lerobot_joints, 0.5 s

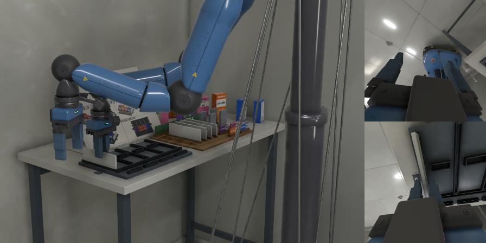R joints -23 27 54 0 -81 47, 548 -22 54, 1 0 -100, -41 -91 0, 19. L joints 15 13 97 0 -110 -15, 494 328 176, 0 0 -100, 0 -100 0, 94. Torso joints 832. Base. Camera -177 1686 640, 24 -94 -25, -97 -25 0
{"right_j1.pos": -22.6, "right_j2.pos": 26.9, "right_j3.pos": 54.4, "right_j4.pos": -0.3, "right_j5.pos": -81.1, "right_j6.pos": 46.8, "right_grip.pos": 20, "left_j1.pos": 15.1, "left_j2.pos": 13.1, "left_j3.pos": 97.3, "left_j4.pos": 0.0, "left_j5.pos": -110.2, "left_j6.pos": -15.1, "left_grip.pos": 100, "t1.pos": 832.0, "forward.pos": 0.0, "left.pos": 0.0, "turn_left.pos": 0.0}

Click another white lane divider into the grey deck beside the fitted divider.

{"right_j1.pos": -22.2, "right_j2.pos": 24.5, "right_j3.pos": 63.9, "right_j4.pos": -0.3, "right_j5.pos": -88.2, "right_j6.pos": 46.4, "right_grip.pos": 20, "left_j1.pos": 15.1, "left_j2.pos": 13.0, "left_j3.pos": 97.5, "left_j4.pos": 0.0, "left_j5.pos": -110.3, "left_j6.pos": -15.1, "left_grip.pos": 100, "t1.pos": 831.8, "forward.pos": 0.0, "left.pos": 0.0, "turn_left.pos": 0.0}
